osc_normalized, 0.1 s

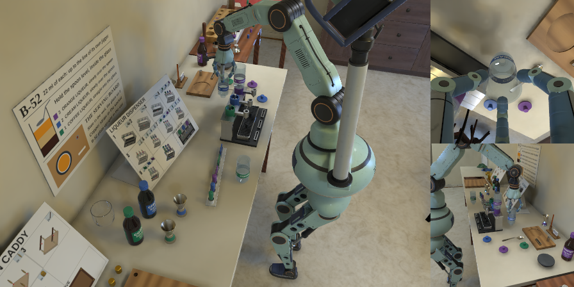R 472 -272 161, 0 0 -100, 12 -99 0, 48, tips 0 -32 146, 28 16 146, -27 16 146. Base. Camera 112 1165 1094, 20 -71 -68, -96 -27 0

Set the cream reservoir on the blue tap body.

[-0.005, 0.079, 0.102, 0.006, 0.000, 0.240, 0.54, 0.000, 0.000, 0.000, 0.000, 0.000, 0.000, 0.000, 0.000, 0.000, 0.000, 0.000, 0.000]
